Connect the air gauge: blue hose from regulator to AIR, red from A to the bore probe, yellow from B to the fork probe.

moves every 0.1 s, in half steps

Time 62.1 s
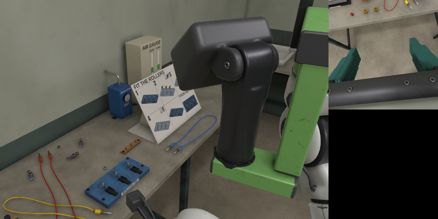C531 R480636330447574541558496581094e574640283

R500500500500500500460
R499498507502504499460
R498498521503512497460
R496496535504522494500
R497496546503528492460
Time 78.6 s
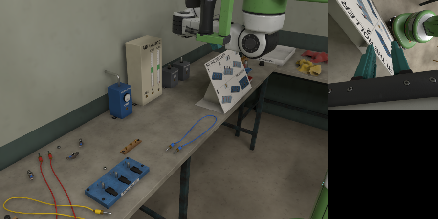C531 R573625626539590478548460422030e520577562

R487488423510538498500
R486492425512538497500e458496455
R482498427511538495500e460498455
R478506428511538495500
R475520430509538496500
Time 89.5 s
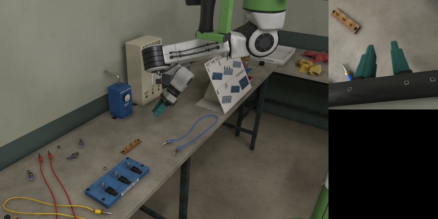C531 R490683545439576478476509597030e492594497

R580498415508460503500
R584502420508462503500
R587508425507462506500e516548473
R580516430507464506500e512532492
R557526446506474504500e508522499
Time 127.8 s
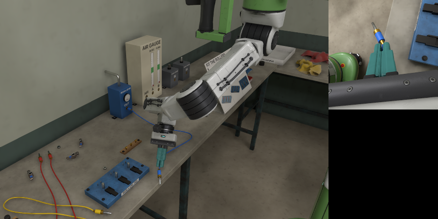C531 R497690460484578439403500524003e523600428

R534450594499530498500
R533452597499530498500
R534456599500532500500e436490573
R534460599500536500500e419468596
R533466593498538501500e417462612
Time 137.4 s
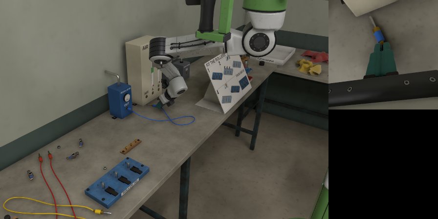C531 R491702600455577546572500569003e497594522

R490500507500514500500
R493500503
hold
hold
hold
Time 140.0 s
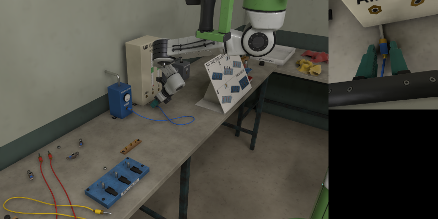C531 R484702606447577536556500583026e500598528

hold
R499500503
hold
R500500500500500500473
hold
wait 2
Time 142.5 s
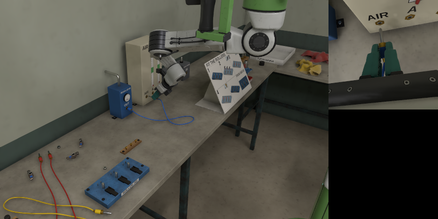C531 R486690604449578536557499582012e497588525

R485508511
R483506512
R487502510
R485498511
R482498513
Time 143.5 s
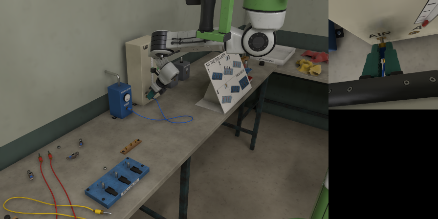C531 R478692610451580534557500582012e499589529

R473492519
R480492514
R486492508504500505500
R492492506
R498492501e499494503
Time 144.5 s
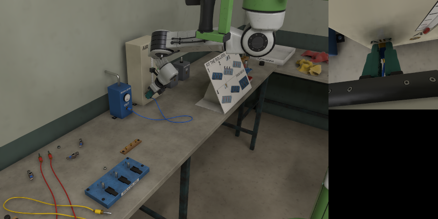C531 R476692611449578536557500582012e499589529

R500498500
hold
R504496498
R515486489500498500500
R532472479500494500500
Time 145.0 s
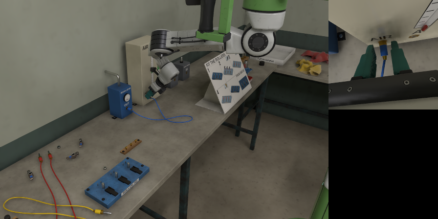C531 R478690609449578535556500583030e498588529

R556462464502484504500
R573462453502476505500
R580468448503468507500
R577474452503466507500e508506518
R566484461502472505500e512506525
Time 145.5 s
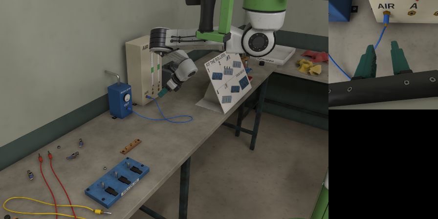C531 R497681598438575524536499593030e497586528

R545490473501480506500e510508522
R524496485500488504500
hold
hold
hold
hold
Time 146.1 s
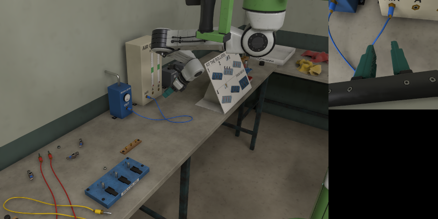C531 R501681595435573520529500596030e499587531

B500503500
B500508500
B500513500
B501517500
B501521500
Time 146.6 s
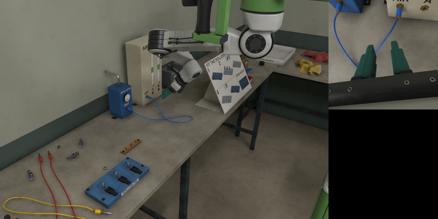C531 R498681591435573520529500596030e496587527

B500525500
R501498497 B500529500
B500533500
B501537500
B501541500
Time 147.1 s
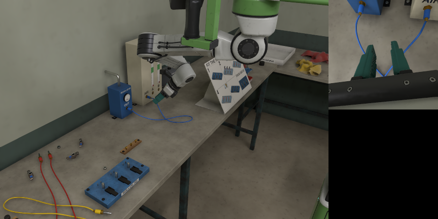C531 R487680576435573520529500596030e486587513

B500544500
B500547500
B501551500
B501554500
B500556501
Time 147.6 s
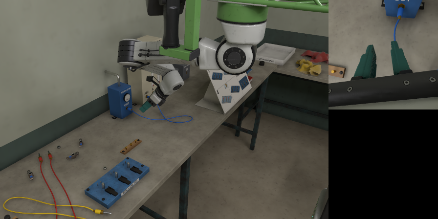C531 R471681553435573520529500596030e471587491

B500558501
B501560500
B501562500
B501563500
B501564500
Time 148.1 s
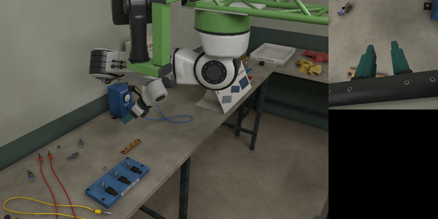C531 R452680526435573520529500596030e452587464

B501565500
B500566500
B500567501
B501567501
B501566500
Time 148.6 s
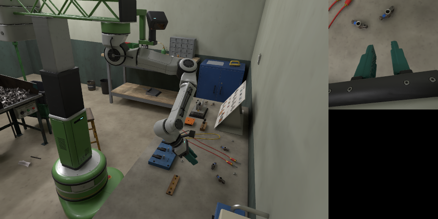C527 R550661436568573497495500400030e534568496

B501565500
B501565500
B501564500
B500562500
B500561500
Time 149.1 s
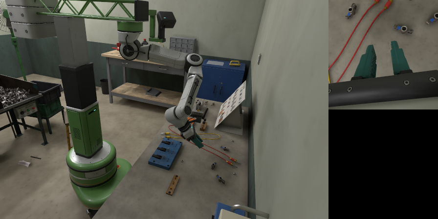C527 R562661469568573497495500400030e547568529

B501559500
B501556501
B501554501
B500552500
B500549500
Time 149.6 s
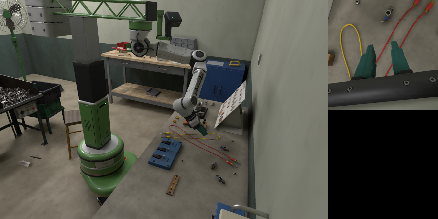C527 R573661497568573497495500400030e558568557

B501545500
B501541500
B500538500
B500535500
B500531500
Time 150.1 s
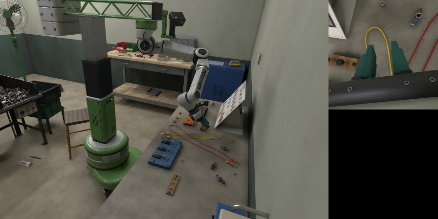C527 R580661517568573497495500400030e566568578

B501527500
B501523500
B500518500
B500514500
B500510500
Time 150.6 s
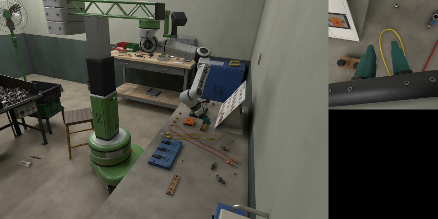C527 R584661526568573497495500400030e570568589

B500506500
hold
hold
hold
R479500498500496502500
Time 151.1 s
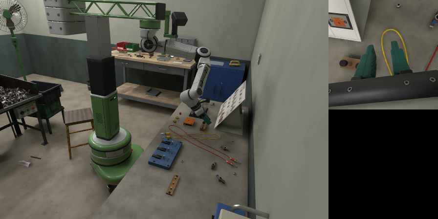C527 R584661528568573497496500400030e570568590

R457500496500490502500
R430504492499482506500
R417508491500476510500
R421518492501476514500
R440526493499478516500
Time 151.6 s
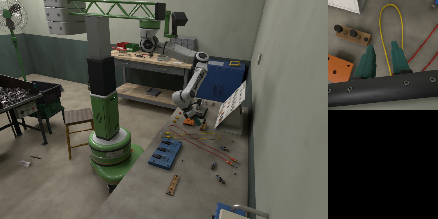C527 R566664525561579508513500401030e567575583

R469534497498484513500
R492536499499492506500
R502524500
hold
R498500500500500502500
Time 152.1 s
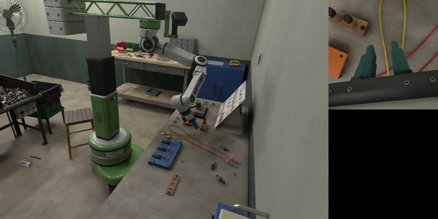C527 R564670525557582511519500402030e565581582

hold
hold
R511522502500498500494
R521544506e494518501
R526552508500498500500e492522501
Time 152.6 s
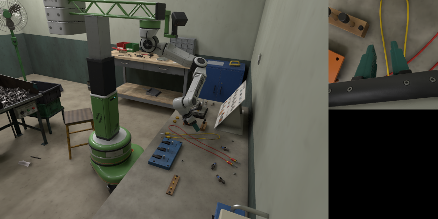C527 R567675526556582512520501402025e565583583

R521548506498498500500e492522501
R517540503
R513530502
R504516501
R500506502
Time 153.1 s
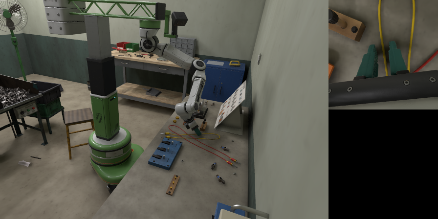C527 R570683527556582512521500402024e563588583

R500500500
R500500500500500500476
hold
hold
hold
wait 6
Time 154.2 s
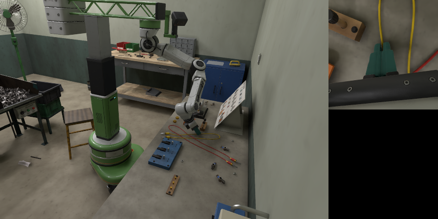C527 R570683527556582512521500402003e563588583

hold
hold
hold
hold
hold
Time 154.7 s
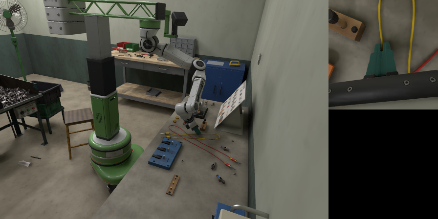C527 R570683527556582512521500402003e563588583

hold
R498482500
R494462499500502500500
R493448497
R491446497502504500500
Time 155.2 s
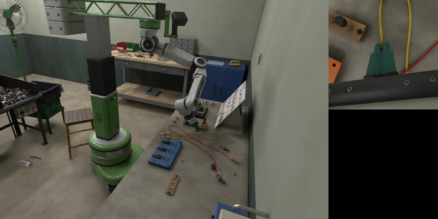C527 R569676526556582511520500402003e565584584

R491436497
R489424498500504500500
R487416498500504500500
R489414498500504500500e515442505
R489414498500504500500
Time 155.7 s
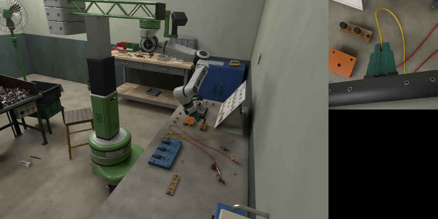C527 R566655526556582509516500401003e569572586

R489412498500504498500
R487412496502504500500
R487412496502504500500
R489412498500504500500
R489412498500504500500
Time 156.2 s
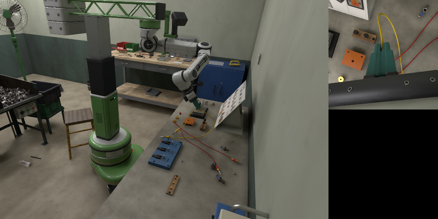C527 R563632525557582506512500401003e571559587

R489412496500504500500
R487412496500504500500e498440500
R489414498500504500500e496430501
R489418498500504500500e492416499
R491430497500504500500e489428498
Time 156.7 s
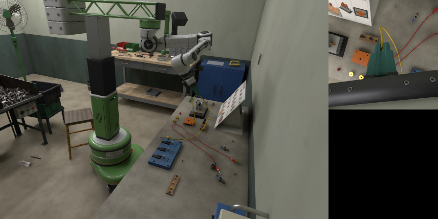C527 R560610524557582504508500400003e570541588

R491450497e492454499
R496472499e496480501
hold
hold
hold
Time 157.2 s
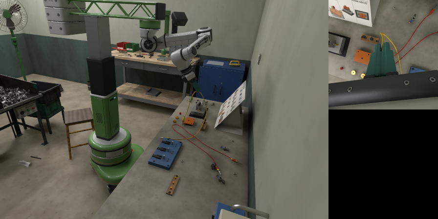C527 R559606524557582504507500400003e569535588

hold
hold
R500500502
hold
hold
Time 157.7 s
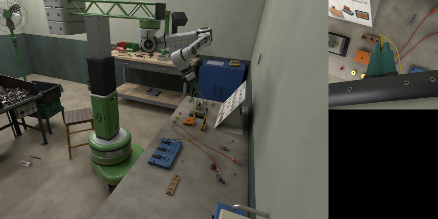C527 R559606524557582504507500400003e569535589

hold
hold
hold
hold
hold
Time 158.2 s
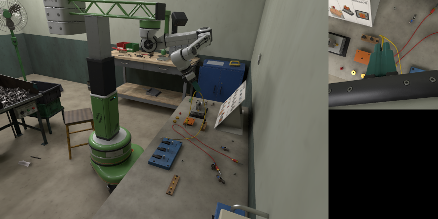C527 R559606524557582504507500400003e569535589

hold
hold
hold
hold
hold
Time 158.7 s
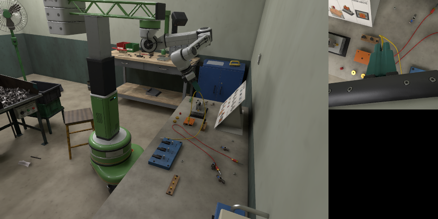C527 R559606524557582504507500400003e569535589

hold
hold
hold
hold
hold
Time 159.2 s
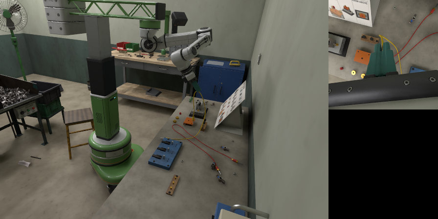C527 R559606524557582504507500400003e569535589

hold
hold
hold
hold
hold
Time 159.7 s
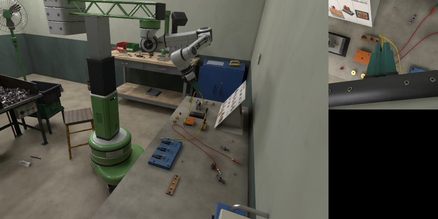C527 R559606524557582504507500400003e569535589

hold
hold
hold
hold
hold
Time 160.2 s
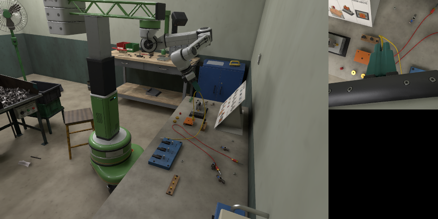C527 R559606524557582504507500400003e569535589

hold
hold
hold
hold
hold
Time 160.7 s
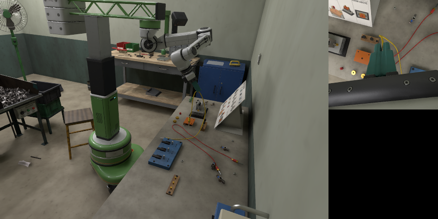C527 R559606524557582504507500400003e569535589

hold
hold
hold
hold
hold
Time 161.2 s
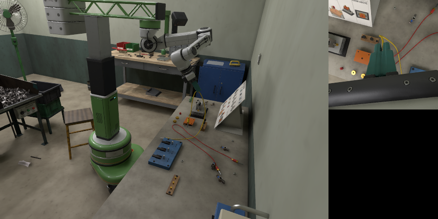C527 R559606524557582504507500400003e569535589

hold
hold
hold
hold
hold
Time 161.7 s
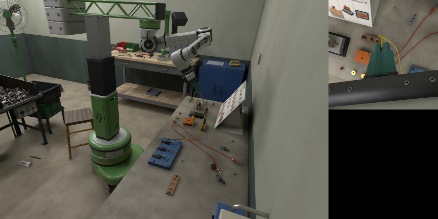C527 R559606524557582504507500400003e569535589

hold
hold
hold
hold
hold
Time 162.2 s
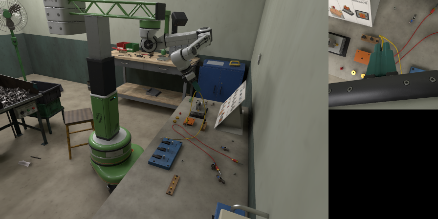C527 R559606524557582504507500400003e569535589

hold
hold
hold
hold
hold
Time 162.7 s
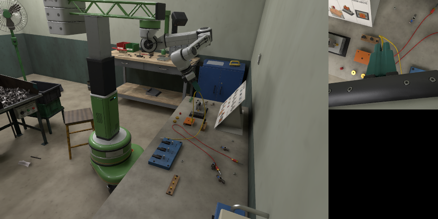C527 R559606524557582504507500400003e569535589

hold
hold
hold
hold
hold
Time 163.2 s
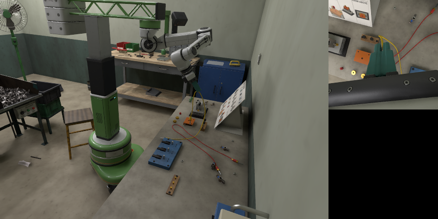C527 R559606524557582504507500400003e569535589

hold
hold
hold
hold
hold
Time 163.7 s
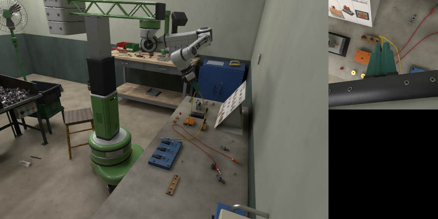C527 R559606524557582504507500400003e569535589

hold
hold
hold
hold
hold
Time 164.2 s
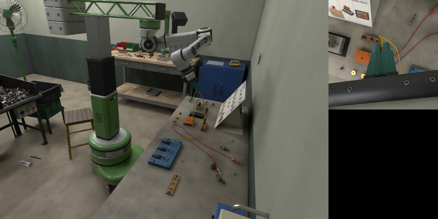C527 R559606524557582504507500400003e569535589

hold
hold
hold
hold
hold
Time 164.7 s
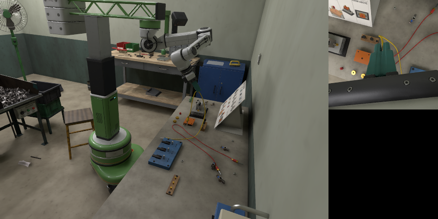C527 R559606524557582504507500400003e569535589

hold
hold
hold
hold
hold
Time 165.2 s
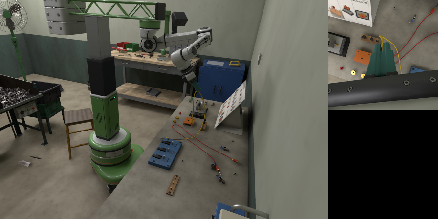C527 R559606524557582504507500400003e569535589

hold
hold
hold
hold
hold
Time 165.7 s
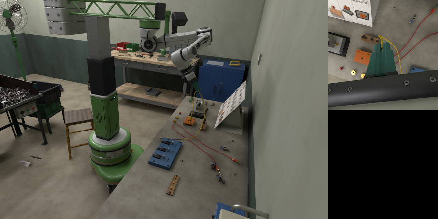C527 R559606524557582504507500400003e569535589

hold
hold
hold
hold
hold
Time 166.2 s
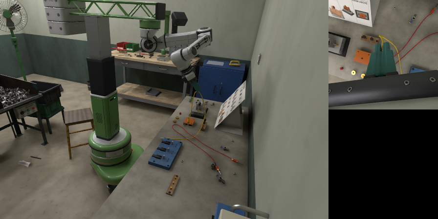C527 R559606524557582504507500400003e569535589

hold
hold
hold
hold
hold
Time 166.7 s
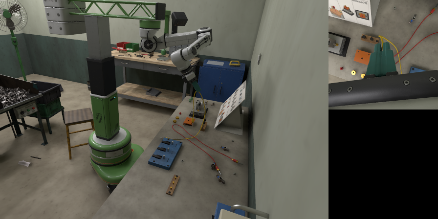C527 R559606524557582504507500400003e569535589

hold
hold
hold
hold
hold
